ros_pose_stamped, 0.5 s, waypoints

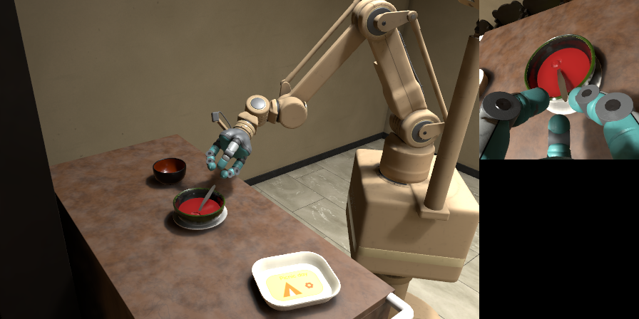R 582 308 1029, 33 84 -44, 35 -54 -76, 23, tips 0 -22 119, 19 11 120, -19 11 120. Camera 391 1279 1570, 13 -88 -46, -99 -15 3
pose: {position: {x: 0.5816, y: 0.3081, z: 1.0286}, orientation: {x: -0.845, y: -0.075, z: -0.237, w: 0.473}}
gripper: {position: 0.0227}
thumb: {thumb_x: 0.0000, thumb_y: -0.0216, thumb_z: 0.1193}
index: {index_x: 0.0189, index_y: 0.0109, index_z: 0.1199}
middle: {middle_x: -0.0189, middle_y: 0.0109, middle_z: 0.1199}

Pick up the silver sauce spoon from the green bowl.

pose: {position: {x: 0.5810, y: 0.3082, z: 0.9983}, orientation: {x: -0.845, y: -0.075, z: -0.237, w: 0.473}}
gripper: {position: 0.0228}
thumb: {thumb_x: 0.0000, thumb_y: -0.0221, thumb_z: 0.1199}
index: {index_x: 0.0191, index_y: 0.0111, index_z: 0.1200}
middle: {middle_x: -0.0191, middle_y: 0.0111, middle_z: 0.1200}
